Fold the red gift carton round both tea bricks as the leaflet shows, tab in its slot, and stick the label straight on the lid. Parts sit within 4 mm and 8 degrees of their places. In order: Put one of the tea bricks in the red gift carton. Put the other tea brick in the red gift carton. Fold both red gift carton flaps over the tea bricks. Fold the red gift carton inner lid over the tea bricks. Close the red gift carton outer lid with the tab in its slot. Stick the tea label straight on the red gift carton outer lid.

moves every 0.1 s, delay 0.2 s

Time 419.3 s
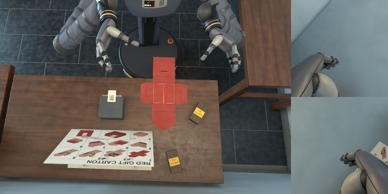C577 R485650316570500429429492430096t515488623i521606624m504606625r487607622l472604602e413709356 L569672318464504407408511537096t515512623i521394624m504394625r487393622l472396602e617732376

hold
B500500495
B500500483
B500500467
R497500500 B500500452
L497500500 B500500440
R498500501 L497500500 B500500432
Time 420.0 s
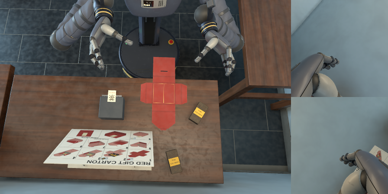C577 R479650317567500425426492434096t515488623i521606624m504606625r487607622l472604602e409709361 L564672315459504409409511541096t515512623i521394624m504394625r487393622l472396602e614732371

B500500430
R500500501 L500499500 B500500432
B500500437
B500500446
B500500460
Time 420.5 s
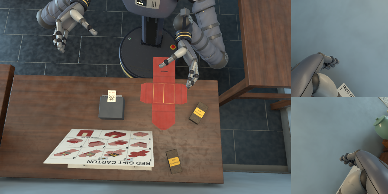C577 R445651331544500410411492456096t515488623i521606624m504606625r487607622l472604602e391709388 L526672306437504423423511563096t515512623i521394624m504394625r487393622l472396602e592732348

B500500476
R502500499 L503500500
R503500498
hold
hold
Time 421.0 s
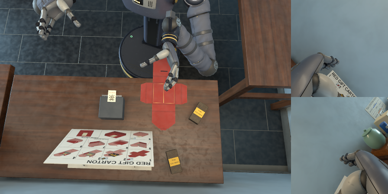C577 R433651338535500406407492465096t515488623i521606624m504606625r487607622l472604602e384709405 L512672306429504430431511571096t515512623i521394624m504394625r487393622l472396602e579732339

hold
hold
hold
hold
Lt500502500i500497499m500499500
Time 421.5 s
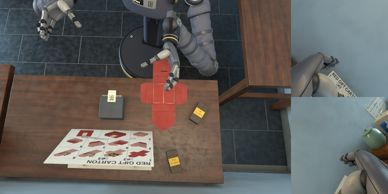C577 R434651338535500406407492465096t515488623i521606624m504606625r487607622l472604602e385709404 L512672306429504430430511571096t515512623i521394624m504394625r487393622l472396602e579732339

Lt500509496i500490495m500494497r500497499l500499499
Lt500516491i500483489m500487492r500492495l499494496
Lt503520487i500480485m500480486r500482488l498487490
Lt500516488m500486489r500480486l498484486
Lt501509492i500491492m500491493r500486489l498485485
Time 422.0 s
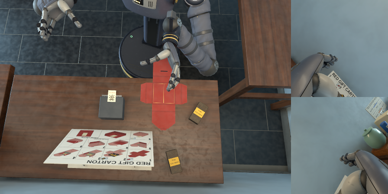C577 R434651338535500406407492465096t515488623i521606624m504606625r487607622l472604602e385709404 L512672306429504430430511571096t515524617i521383618m504385620r487388619l472393601e579732339

Lt498504496m500494495r500493494
Lr500497497l499494493
Lt499499500i500503502m500502501r500502502l501501501
L502506493501501498500t500495504i500506505m500505504r500505504l502505505
L505515484504503495500
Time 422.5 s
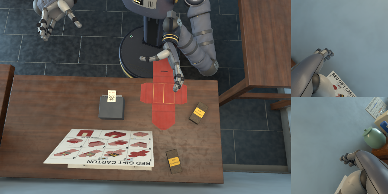C577 R434651338535500406407492465096t515488623i521606624m504606625r487607622l472604602e385709404 L512672306429504430430511571096t515536607i521371608m504370609r487370605l470377586e579732339

L509525474506504492500t500496504i500505504m500504504r500505504
L512531468507505490500t500497503i500504503m500504504r500504503e534505517
L512534464508505488500t500497503e535500516
L512534463508505488500t500497502
L511535463508506488500i500502501m500502500
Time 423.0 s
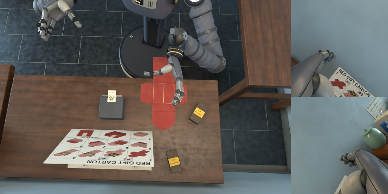C577 R434651338535500406407492465096t515488623i521606624m504606625r487607622l472604602e385709404 L516684294426520436437513576096t515530613i521378614m504377615r487377611l472385594e590735344

L511535463508506488500t500501499i500500501m500501500
L512535463508505488500t500499500i500499500
L511535463508505488500i500499500m500499500e510491502
L511535463508505488500
L511535463508506488500
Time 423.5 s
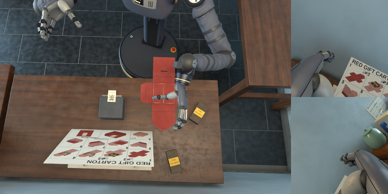C577 R434651338535500406407492465096t515488623i521606624m504606625r487607622l472604602e385709404 L522704274427545448448514585096t515528614i521379615m504379616r487378612l472385594e602733350

L510535462508506488500
L510535462508505488500
L510535462508505488500
L510536463508505487500
L509536463508505487500
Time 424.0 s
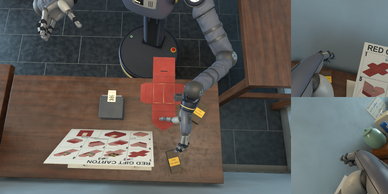C577 R434651338535500406407492465096t515488623i521606624m504606625r487607622l472604602e385709404 L527721257434565463459511591096t515527614i521379615m504379616r487378612l472385594e601729348

L509535462508505488500
L508535462508506488500
L508535463508506488500
L507530468506504489500
L505523475504503491500
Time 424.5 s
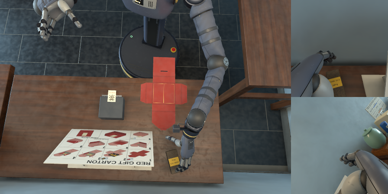C577 R434651338535500406407492465096t515488623i521606624m504606625r487607622l472604602e385709404 L534743235449584483472503596096t515527614i521379615m504379616r487378612l472385594e588725339

L502513486503502494500
L500504495
hold
hold
hold
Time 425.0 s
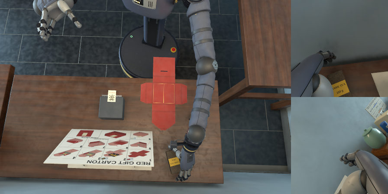C577 R434651338535500406407492465096t515488623i521606624m504606625r487607622l472604602e385709404 L536752226457590490477499597096t515527614i521379615m504379616r487378612l472385594e573718332

hold
hold
L499500500
hold
hold
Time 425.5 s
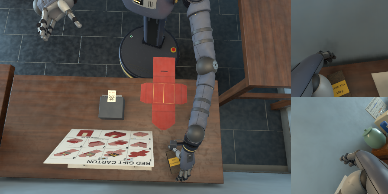C577 R434651338535500406407492465096t515488623i521606624m504606625r487607622l472604602e385709404 L536752226457590490477500597096t515527614i521379615m504379616r487378612l472385594e573718332

hold
L500508500
L500517500
L500524500
L501524499
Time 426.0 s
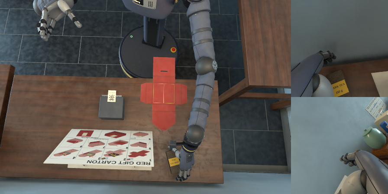C577 R434651338535500406407492465096t515488623i521606624m504606625r487607622l472604602e385709404 L536754226457590490477500597096t515527614i521379615m504379616r487378612l472385594e572718332

L500522499
L500518500500499500500
L500511500
hold
hold
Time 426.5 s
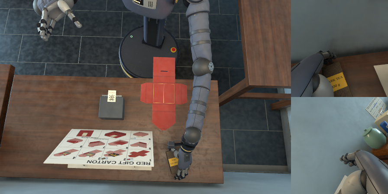C577 R434651338535500406407492465096t515488623i521606624m504606625r487607622l472604602e385709404 L536765226457590490476499597096t515527614i521379615m504379616r487378612l472385594e570722333

hold
hold
hold
L501499500
hold
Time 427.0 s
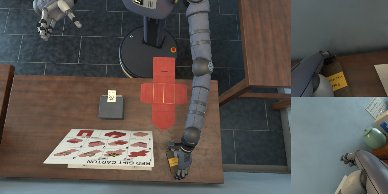C577 R434651338535500406407492465096t515488623i521606624m504606625r487607622l472604602e385709404 L536766226457590490476499597096t515527614i521379615m504379616r487378612l472385594e569722333

hold
hold
L497500500
L494500499
hold
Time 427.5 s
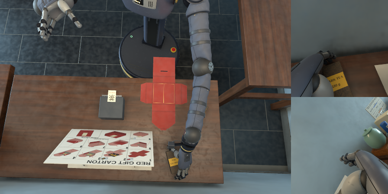C577 R434651338535500406407492465096t515488623i521606624m504606625r487607622l472604602e385709404 L536766226457590490476499597096t515527614i521379615m504379616r487378612l472385594e569722333

hold
hold
hold
L496500499
L493500499
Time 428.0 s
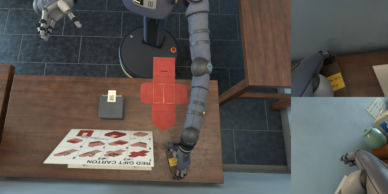C577 R434651338535500406407492465096t515488623i521606624m504606625r487607622l472604602e385709404 L534766226457590490476499597096t515527614i521379615m504379616r487378612l472385594e568722333

hold
L499500500l499497497
hold
Ll499497497
hold
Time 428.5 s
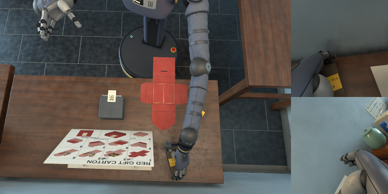C577 R434651338535500406407492465096t515488623i521606624m504606625r487607622l472604602e385709404 L533766225458590490476500597096t515527614i521379615m504379616r487378612l472385594e566721332

L505500501
L511500503
L514500503
L512500502
L507500501
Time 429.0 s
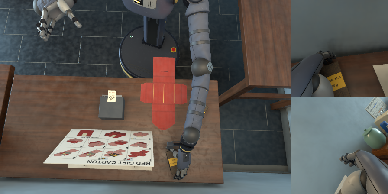C577 R434651338535500406407492465096t515488623i521606624m504606625r487607622l472604602e385709404 L536766226458590490476500597096t515527614i521379615m504379616r487378612l472384593e568722333

hold
hold
hold
Lt500497502i500507504m500504503r500504503l500504504
Lt500488507i500515509m500512508r500511508l500511509
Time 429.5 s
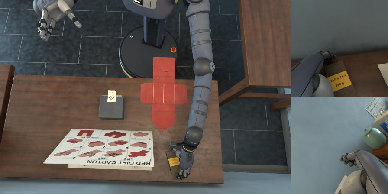C577 R434651338535500406407492465096t515488623i521606624m504606625r487607622l472604602e385709404 L538766226457590490476500597096t515527614i521379615m504379616r487378612l472384593e571723333

Lm500512508r500511508l500511508
Lt500491505i500514506m500513506r500512507l500509506
Lt500501500i500503501m500504501r500509503l500502502
Lt501501498i500505502m500499499
Lt501493501i500506502m500499499
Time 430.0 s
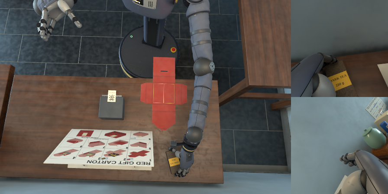C577 R434651338535500406407492465096t515488623i521606624m504606625r487607622l472604602e385709404 L538766226457590490476500597096t514519620i521392623m504393625r488391621l472398604e571723333

L500500501500500500500t501488503i500509503m500501500r500501500
hold
Lt499488504i499512504m500505502r500503501l500501501
L500498500i499514504r500504501
L499485500t498490502
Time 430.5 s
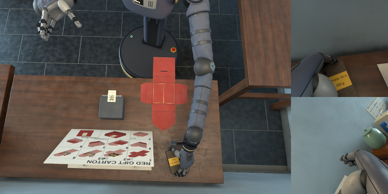C577 R434650338535500406407492465096t515488623i521606624m504606625r487607622l472604602e385709404 L538766227457590490476500597096t516515621i522392623m504393624r488394621l473399604e572723334

L499472504i499513504r500503501e514493500
L497470518499501500500e531501507
L494479535500503500500
L491490546500505500500
L490495551500505501500
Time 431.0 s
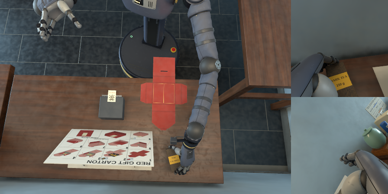C577 R434651338535500406407492465096t515488623i521606624m504606625r487607622l472604602e385709404 L537757229458590489476500597096t515514621i521393624m504394625r487394621l473400605e578722335

L489499554501505501500
L489498555501506500500
L489498555501506500500
L489499554501505501500
L489499554501505501500e525498518
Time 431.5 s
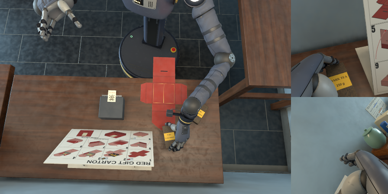C577 R434651338535500406407492465096t515488623i521606624m504606625r487607622l472604602e385709404 L532754259457590493485501599096t515514621i521394624m504394625r487394621l473400605e599729346

L489498554500506500500t497491501i499511503m501504500r501504501e523495517
L489498554500506500500e520496516
L489499554501505500500e518497515
L489499554501505500500t498489502i500501500m501510501r501507502l500502501e515496513
L489499554501506500500i500495499
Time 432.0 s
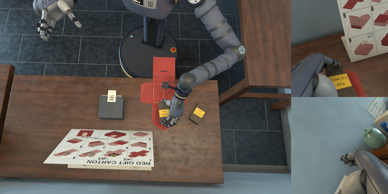C577 R434651338535500406407492465096t515488623i521606624m504606625r487607622l472604602e385709404 L526754286457590496493501600096t515513621i521402627m504393625r487393621l473400605e612729356

L489503549501505501500
L491509542501504501500
L494516527500503500500
L497521511t497490502i500501500
L499516503
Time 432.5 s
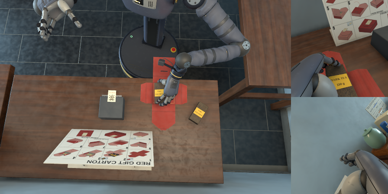C577 R434651338535500406407492465096t515488623i521606624m504606625r487607622l472604602e385709404 L521757314456590501502500600096t515512621i521401626m504393625r487393621l473402605e618728363

L500507500
hold
hold
L500508501502502499500
L500513502
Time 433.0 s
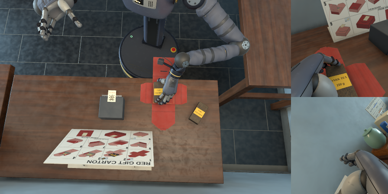C577 R434650338535500406407492465096t515488623i521606624m504606625r487607622l472604602e385709404 L520761315456590500503502600096t515513622i522401626m504393625r487394621l473402605e619730365

L499513502
L499511501
L498510500504501499500
Li497503501m500510502r503507502
L499509500
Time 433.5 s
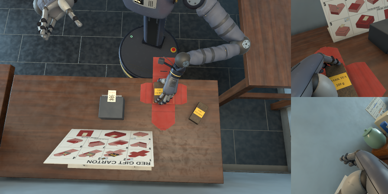C577 R434650338535499406407491465096t515488623i521606624m504606625r487607622l472604602e385709404 L521762316455590499504504600096t515513622i523400626m504393624r487394621l473402605e620730366

L499505500
L500502500
L499504501504499499500
L498506503503497500500
L499507503
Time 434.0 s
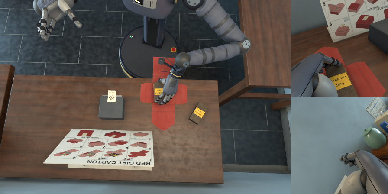C577 R434651338535500406407492465096t515488623i521606624m504606625r487607622l472604602e385709404 L521762316456590500504503600096t515513622i522400626m504393625r488393622l473402605e620730366

hold
hold
hold
L499501501502500499500t498491502m502511502r501507502
L500497500500500501500
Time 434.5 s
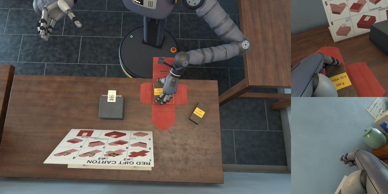C577 R434650338535500406407492465096t515488623i521606624m504606625r487607622l472604602e385709404 L520762316455589498501503600096t515512622i522400626m504393625r488393622l473402605e620731366

L500498500499502505500
L501500500499504509500
L501502500499503509500
L501503500498502508500
L500504500499502505500
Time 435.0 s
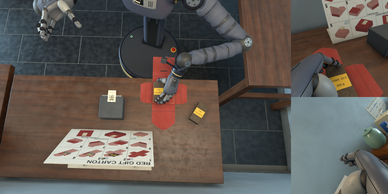C577 R434651338535500406407492465096t515488623i521606624m504606625r487607622l472604602e385709404 L520762316449586498504505600096t515514622i521401626m504394626r489394622l473402605e623729368

L500504500
L500503500500500500500t499489502i499501500r499506502
hold
hold
Lt498492501i499500500m501507501r500504501
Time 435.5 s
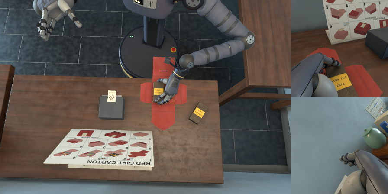C577 R434650338535500406407492465096t515488623i521606624m504606625r487607622l472604602e385709404 L520763316442582497506507600096t515513622i521402626m504394626r488394622l473402605e625728372

Lt499498500i500499500m500502500r500501500
L500501500t500501500m500499500r500499500l500499500
L500500500t500503499i500498500m500498499r500498499l500498499
L500500500500500500500t500504498i500497499m500497498r500497498l500497499
L500499500t500504497i500494498m500496497r500496497l500496498
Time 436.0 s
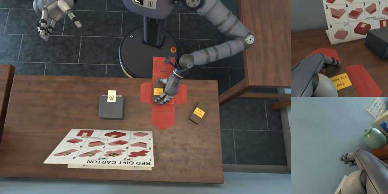C577 R434651338535500406407492465096t515488623i521606624m504606625r487607622l472604602e385709404 L520763316442582497506507600096t516515621i521401626m504392625r488393622l472401605e625728372

Lt499509495i500479488m500488491r500489493l499483488
Lt499509495i499478487m500490493r500491494
L500500500t500506496i500486491m500492494r500492495l500488491
Lt499503498r500495497l500494495
Lt500501499r500497498
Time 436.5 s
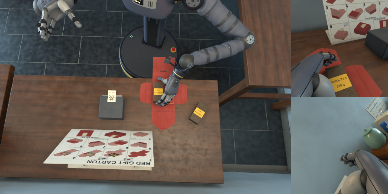C577 R434651338535500406407492465096t515488623i521606624m504606625r487607622l472604602e385709404 L520763316442582497506507600096t515526616i521381616m504381617r488382615l472386596e625728372

R500496500e500496500 L500496500e501493499
R500490500e500490500 L500489500l500499499e501486499
R500483500e500483500 L500482500e500481499
R500477501e500478499 L500477501e500479499
R500473501e501475497 L500474501e501478499
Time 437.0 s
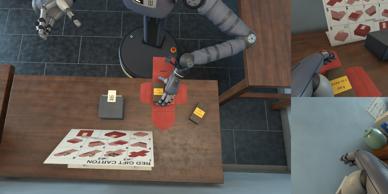C577 R434647338535500406407492465096t515488623i521606624m504606625r487607622l472604602e385707404 L520759316442582497506507600096t515527614i521380615m504379616r488379613l472383592e625725371

R500477500e501478498 L500478500e500480500
R500479500e500480499 L500479500e500479500
R500480500e500480500 L500480500e500479500
R500480500e500480500 L500480500e500480500
R500481500e500481501 L500481500e500481500
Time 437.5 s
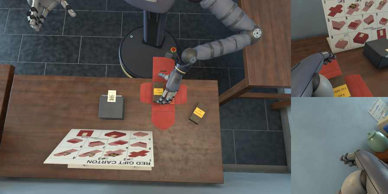C577 R434635338535500406407492465096t515488623i521606624m504606625r487607622l472604602e385695403 L520747316442582497506507600096t515527614i521380615m504379616r488379612l472382592e625713371

R500481500e500481500 L500480500e500480500
R500481500e500481501 L500481500e500480500
R500481500e500480501 L500481500e500480500
R500482500e499481501 L500482500e500481501
R500487501e499485503 L500487500e500483501
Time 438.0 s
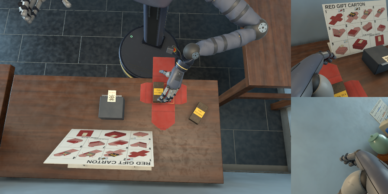C577 R434624338535500406407492465096t515488623i521606624m504606625r487607622l472604602e385684403 L520736316442582497506507600096t515527614i521380615m504379616r488379612l472382592e626702371

R500494501e499492502 L500494500e500490501
hold
hold
R500499499
hold
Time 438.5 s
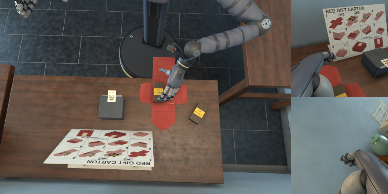C577 R434620338535500406407492465096t515488623i521606624m504606625r487607622l472604602e385678404 L520732316442582497506507600096t515527614i521380615m504379616r488379612l472382592e625696371

hold
Ri499500500m500495500r500499500
Ri497500500m500471496r500482501l500495503
Ri495500500m501446477r501452490l503467506
Ri495500500m502447460r502438461l507440489
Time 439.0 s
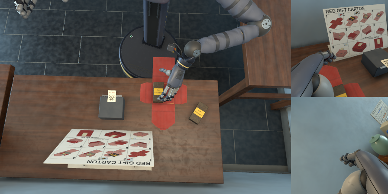C577 R434620338535500406407492465096t515488623i521606624m504603625r487606622l472604602e385678404 L520732316442582497506507600096t515527614i521380615m504379616r488379612l472382592e625696371

Rm502469455r502456449l507442460
Rm501490471r501482461l502470455
Rr501498480l500494469
Rl501502489
Rr500500495l501500496
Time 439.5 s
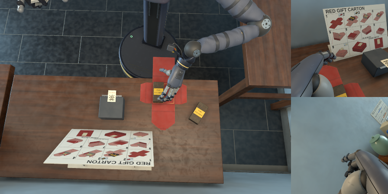C577 R434620338535500406407492465072t515488623i515605624m506544576r489540572l478538567e385678404 L520732316442582497506507600096t515527614i521380615m504379616r488379612l472382592e625696371

Rr500500498
Rt500502500i500496501l500500499
R503506499502500499500t500510502i500484502 L507503497500502499500
R508515497506500498500t500513501i500483501 L516507491500505497500
R514525495510501496500t500515501i500487501 L527511485500508495500
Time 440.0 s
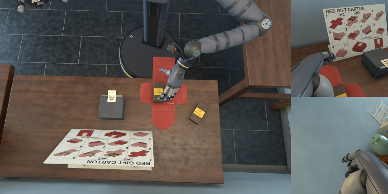C577 R434620338535500406407492465069t515489623i515603624m506544575r490540566l479539560e385678404 L520732316442582497506507600096t515527614i521380615m504379616r488379612l472382592e625696371

R518531493512501495500t500511500i500489500 L535514480499510493500
R520535492513501494500t500511500i500488500e514504483 L539516478499511493500
R520537492514501494500t500512500i500490500e515505483 L539515478499511493500
R519538492515501494500t500511500i500494500e517507483 L539515478499511492500
R519538492515501494500t500510500i500495500e519510483 L540516478499511492500
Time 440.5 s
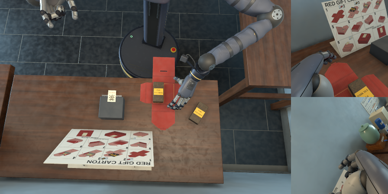C577 R442636335534515407406507466038t515509625i515579626m506544575r490540566l478539560e390680397 L537740307452587506523506597096t515527614i521380615m504379616r488379612l472382592e631684373

R519537492515501494500t500499500e511500489 L540516478499512493500
R520537492514501494500t500507499i501487498m500500498r500500498l500500499e504489494 L539516478499512492500
R519536492514501494500t500503500i500497500m500500499r501500500l501500500e502488495 L538516479499512492500
R517535493514501494500t500510498i500492498r500500499l500500499e504492494 L536516481499511493500
R514529494512501495500t500501500i499504500r500500501l501500500e505497494 L531513483499510494500
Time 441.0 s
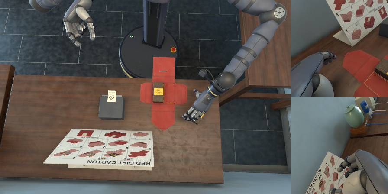C577 R452655331535533412407524472025t515518625i516571625m506544574r490540566l478539560e397681390 L557747296465593512542504591096t515527614i521380615m504379616r488379612l472382592e631681373

R511523495509500497500m500500501e506500495 L524511487499508495500
R507514497505500498500l500500501e504501497 L515506492499505496500
R503505499502500499500i500502501e503500498
R500500501 L501499500
hold
